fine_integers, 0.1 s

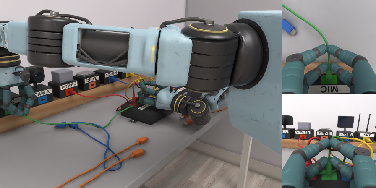R 520 162 91, 85 51 14, 51 -86 5, 0, tips 19 -5 130, 19 7 130, -19 9 129, -19 -8 129. L 495 559 74, -8 -4 -100, -49 87 0, 0, tips 19 4 129, 19 -10 130, -19 -9 130, -19 9 129. Base. Camera -300 488 369, 88 -34 -32, -36 -93 0
52001,16215,9133,-17644,-5436,-20695,0,1870,-469,13013,1857,745,13014,-1857,918,12931,-1857,-836,12935,49466,55893,7355,7685,-29586,325,0,1879,401,12895,1857,-984,13048,-1857,-893,12971,-1857,879,12945,0,0,0

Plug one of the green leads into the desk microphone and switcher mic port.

52262,16317,9072,-17889,-5507,-20496,0,1864,-34,12820,1857,-4,12686,-1857,-765,12035,-1857,786,12116,49472,55881,7279,7722,-29639,303,2871,1879,2501,13095,1857,-2184,13148,-1857,-2293,13171,-1857,2279,13145,-15,-12,3
